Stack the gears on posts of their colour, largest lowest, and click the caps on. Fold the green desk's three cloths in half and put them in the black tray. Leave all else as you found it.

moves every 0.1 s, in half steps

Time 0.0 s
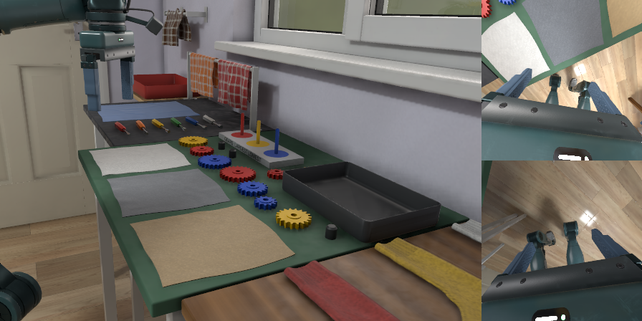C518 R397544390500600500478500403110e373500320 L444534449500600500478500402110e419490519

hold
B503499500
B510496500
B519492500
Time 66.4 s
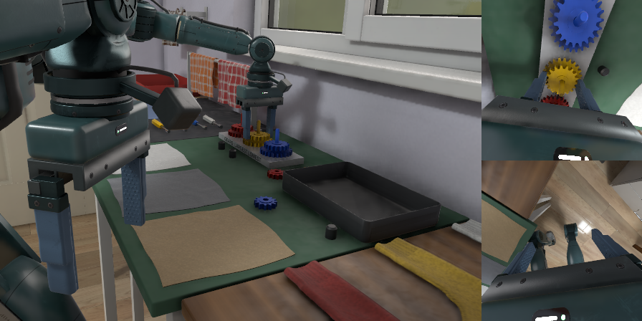C518 R473544336501600500478500403110e449500266 L515566516501600500411501454056e441497512

L500500500
hold
hold
hold
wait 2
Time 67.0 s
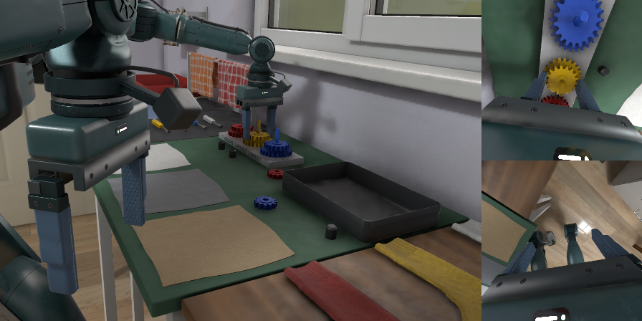C518 R473544336500600500478500403110e449500266 L515566516501600500411501454056e441497512

L500500500500500500514
hold
hold
L500500500
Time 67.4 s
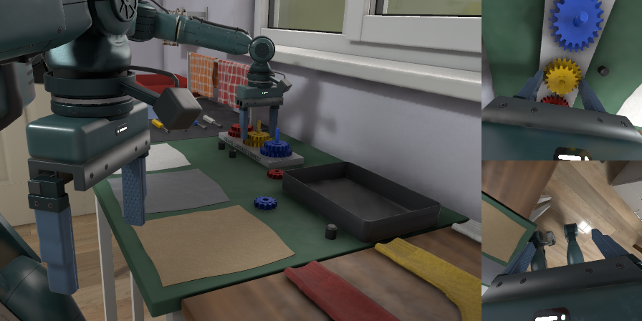C518 R473544336500600500478500403110e449500266 L515566516501600500411501454070e441497512

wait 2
L500492500
L500482500
L500466500
L501452499
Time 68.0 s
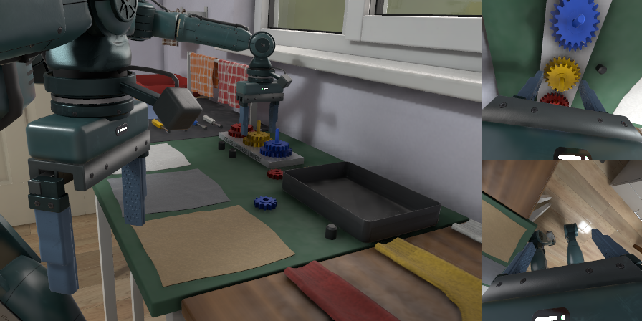C518 R473544336500600500478500403110e449500266 L515563516501600500411501454070e440496512

L505440494
L512438484500500500497
L528458458
L545484433500500500497
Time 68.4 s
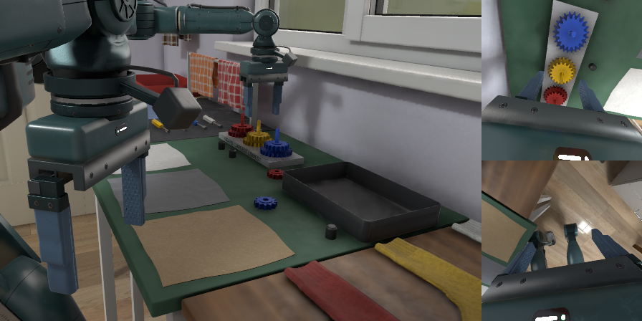C518 R473544336501600500478500403110e449500266 L518550512501600500411501454067e442497511

L553500421
L553504421500500503496
L553504418
L551506420500500500497
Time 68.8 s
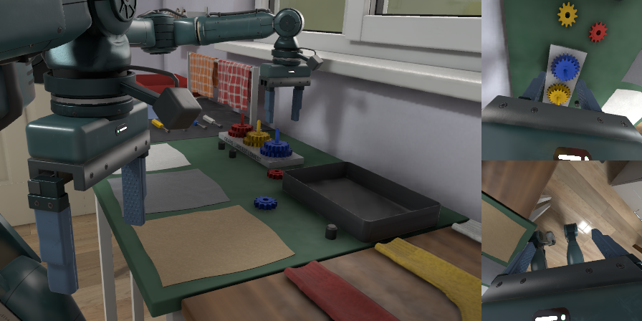C518 R473544336500600500478500403110e449500266 L528550497499600500411499454060e456505506

L553506421
L551512422
L546532431
L537554444
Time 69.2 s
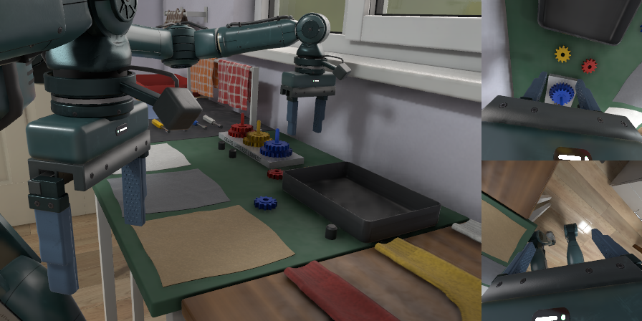C518 R473544336500600500478500403110e449500266 L540554478500600500411500454057e469511498

L521568465e519518482
L508572485
L501562499
L500550500
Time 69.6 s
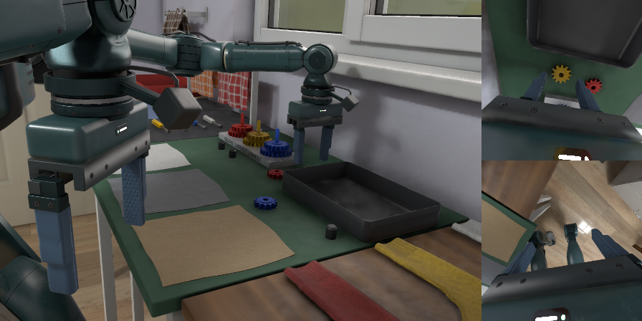C518 R473544337500600500478500403110e449500266 L543568474500600500411500454057e471515495

L500536500
L500522500
L500510500
hold
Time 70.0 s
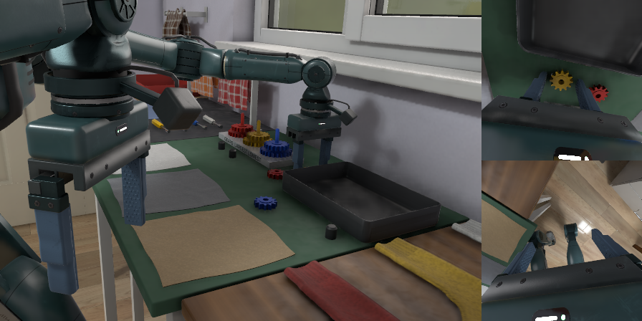C518 R473544336500600500478500403110e449500266 L543574474500600500411500454057e471517495

hold
hold
L500500500500500500470
hold
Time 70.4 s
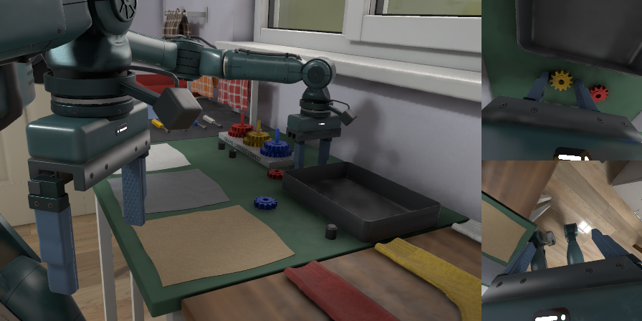C518 R473544336500600500478500403110e449500266 L543574474500600500411500454046e471517495

hold
hold
hold
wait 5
L500492500
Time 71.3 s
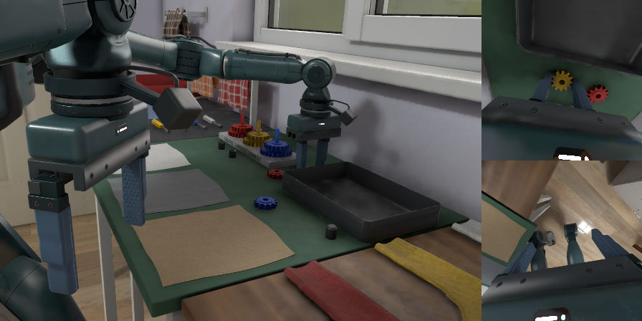C518 R473544336500600500478500403110e449500266 L543574474500600500411500454039e471517495

L500482500
L500470500
L500458500
L500444500
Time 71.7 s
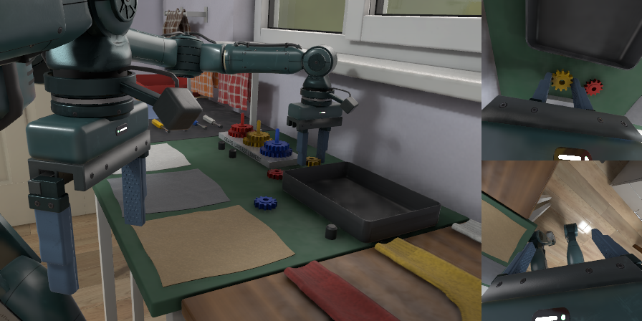C518 R473544336500600500478500403110e449500266 L543566474500600500411500454039e471515496

L499432501
L493426510
L486426522
L472446542
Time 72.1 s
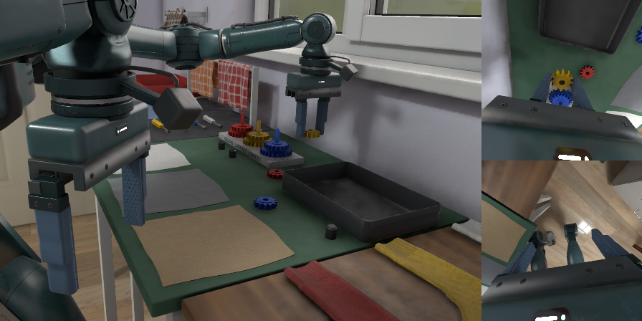C518 R473544336500600500478500403110e449500266 L541551477500600500411500454039e470511497

L462472560
L455490570
L453498573
L451502572
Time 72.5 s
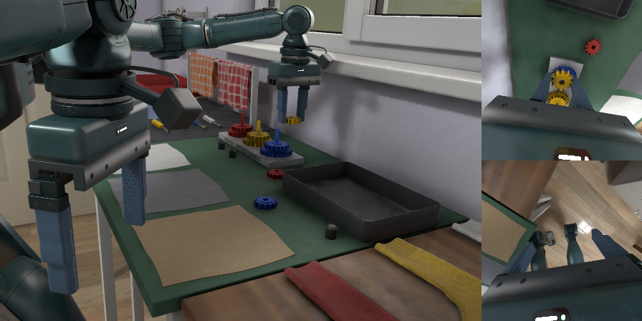C518 R473544337500600500478500403110e449500266 L532549490500600500411500454039e460506505

L453502570
L454502572
L454502572
L457502566
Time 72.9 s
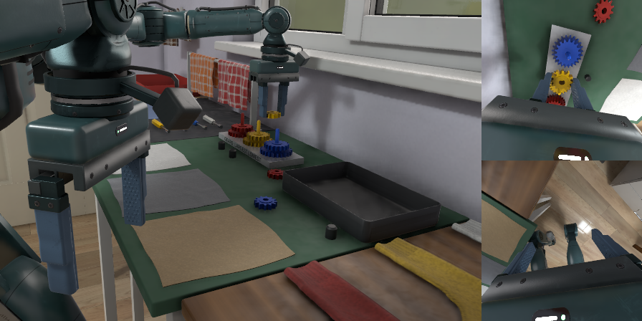C518 R473544336500600500478500403110e449500266 L521549507500600500411500454039e447500510

L460502559
L471508544
L479516532
L490520518
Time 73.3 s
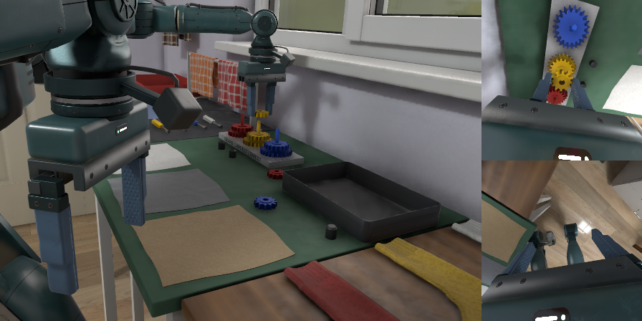C518 R473544336500600500478500403110e449500266 L515552516500600500411500454039e440496512

L496516507
L500510500
hold
hold
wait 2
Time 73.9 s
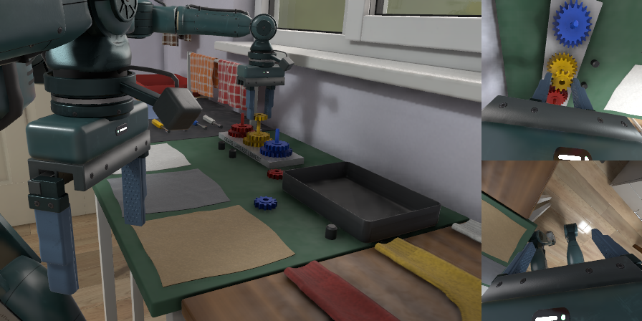C518 R473544336500600500478500403110e449500266 L515553516500600500411500454039e440496512

L499504499
L499508499
L500510500
L500510500
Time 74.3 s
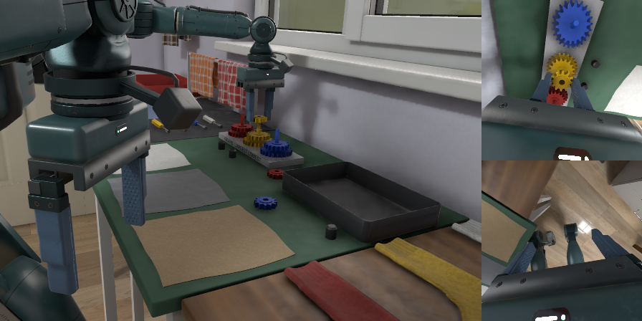C518 R473544336500600500478500403110e449500266 L515555516500600500411500454039e440496512

L501512499
L499512499
L499512499
L500512500
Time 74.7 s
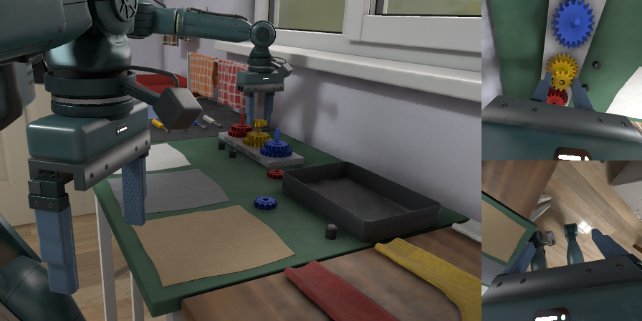C518 R473544337500600500478500403110e449500266 L515557516500600500411500454039e440496512

L501512499
L501512499
L499512499
L499512499
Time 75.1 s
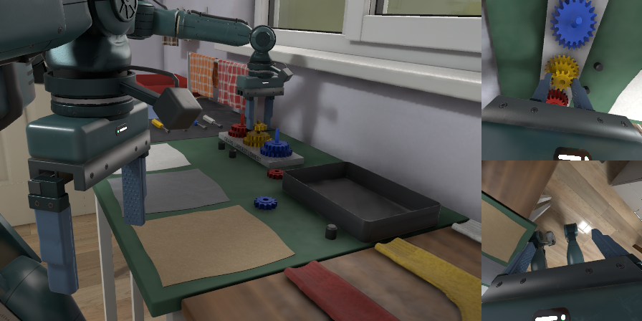C518 R473544337500600500478500403110e449500266 L515560516500600500411500454039e440496512

L500512497
L500496500
hold
hold
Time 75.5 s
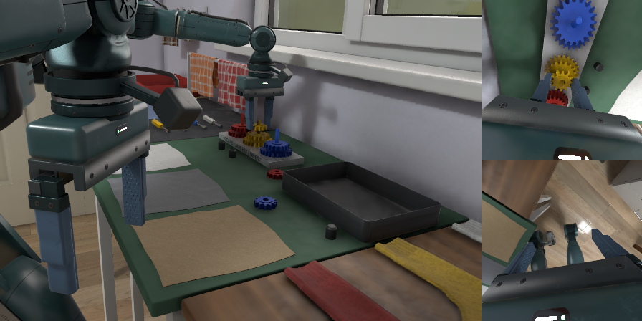C518 R473544336500600500478500403110e449500266 L515560516500600500411500454039e440496512

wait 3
L501500499
L501502499
L501506499
L499510499
L499512499
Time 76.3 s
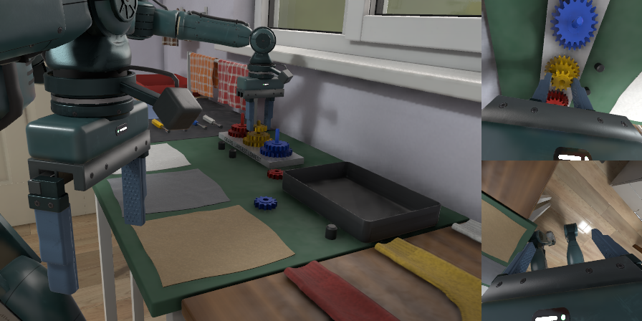C518 R473544337500600500478500403110e449500266 L515561516500600500411500454039e441496512

L499510499
L501510499
L501508499
L500500500
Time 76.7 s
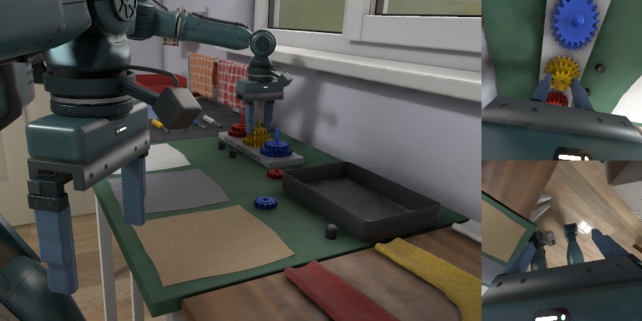C518 R473544336501600500478500403110e449500266 L515562516500600500411500454039e441496512

hold
hold
hold
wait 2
L500500500500500500514
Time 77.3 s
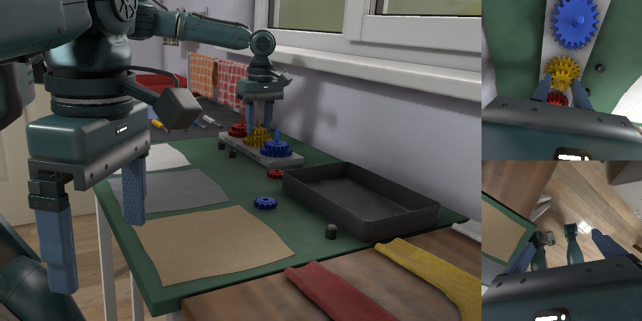C518 R473544336500600500478500403110e449500266 L515562516500600500411500454039e441496512

hold
hold
hold
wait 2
L500492500
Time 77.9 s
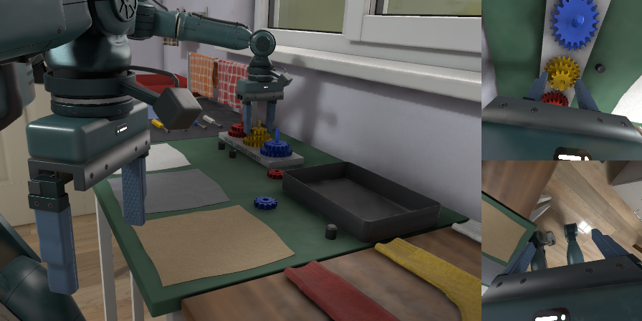C518 R473544336500600500478500403110e449500266 L515562516500600500411500454053e441496512

L500482500
L500468500
L500458497
L505452483
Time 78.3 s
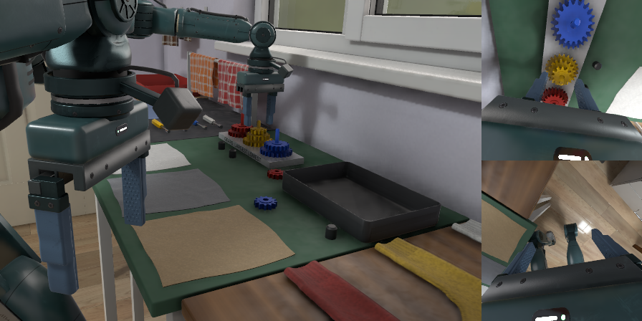C518 R473544336500600500478500403110e449500266 L515556516500600500411500454053e440495512

L508452464
L511472440
L514492421
L516504414
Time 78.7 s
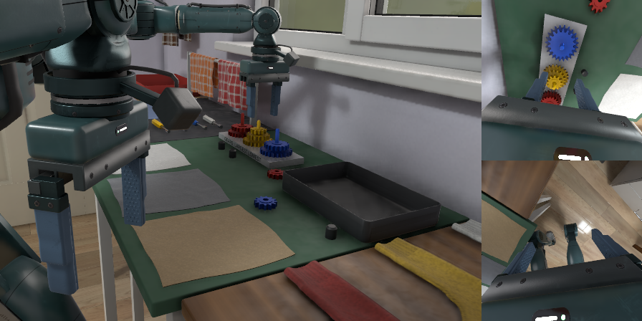C518 R473544336500600500478500403110e449500266 L517550504500600500411500454053e442497511

L517504410
L515504411
L517506413497502500503
L517508413
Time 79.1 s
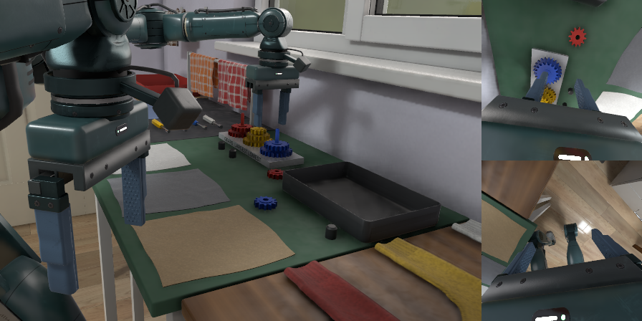C518 R473544336500600500478500403110e449500266 L521551485500600500411500455056e450502509

L516514417500500500500
L512534427
L510556444
L505570467
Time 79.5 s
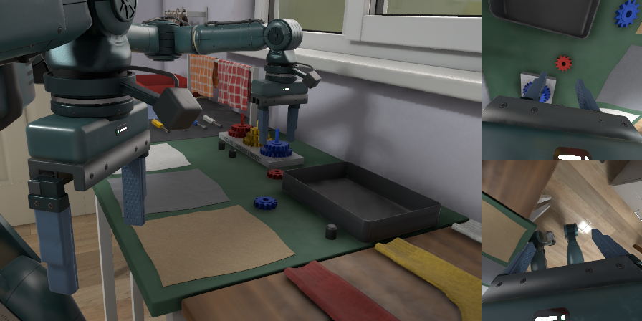C518 R473544336500600500478500403110e449500266 L523558469500600500411500455056e458509505

L501572487
L500560497
L500548500
L500532500
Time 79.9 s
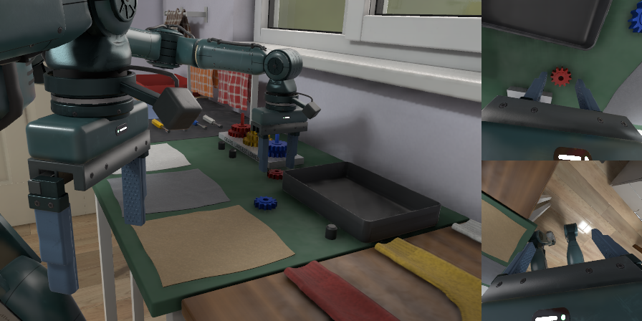C518 R473544337500600500478500403110e449500266 L524570468500600500411500455056e459512504

L500520500
L500508500
hold
hold
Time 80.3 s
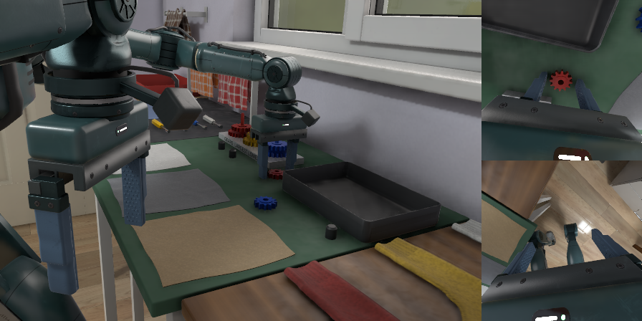C518 R473544336500600500478500403110e449500266 L524574468500600500411500455056e459513504

L500500500500500500471
hold
hold
hold
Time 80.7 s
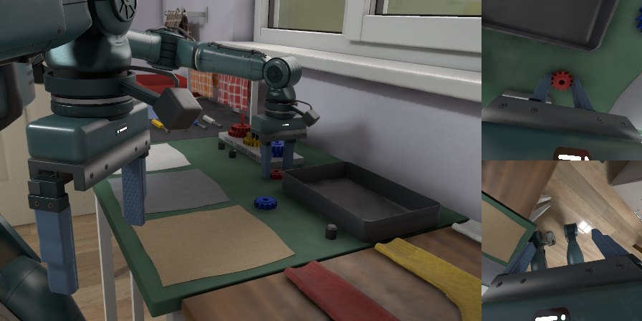C518 R473544336500600500478500403110e449500266 L524574468500600500411500455039e458513504

hold
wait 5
L501492501
L501480501
L500466500
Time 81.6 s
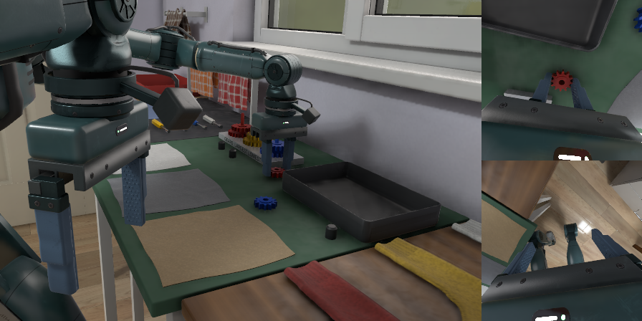C518 R473544336500600500478500403110e449500266 L524572468500600500411500455039e459512504

L499452501
L499436501
L499426504
L494426522
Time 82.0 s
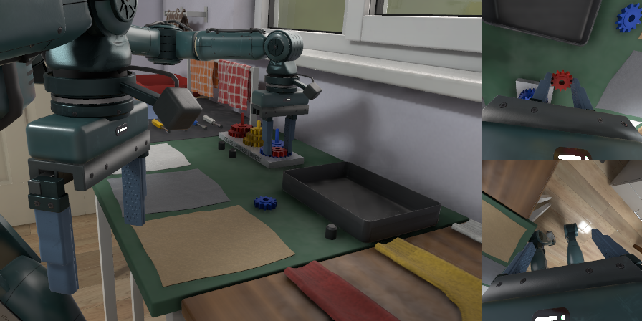C518 R473544336500600500478500403110e449500266 L524559468500600500411500455039e458510505

L489430544
L481456569
L476484586
L475498593
